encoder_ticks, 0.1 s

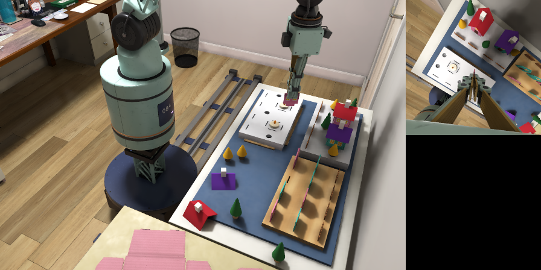R joints -1 23 121 -2 36 -25, 645 2 968, 1 -2 -100, 46 -89 3, 1. Torso joints 51. Camera 808 -1013 1629, -33 68 -66, 90 44 0
2038,2311,3421,2022,2452,1768,1,51

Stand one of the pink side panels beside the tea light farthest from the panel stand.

1981,2313,3442,2049,2437,1965,0,51
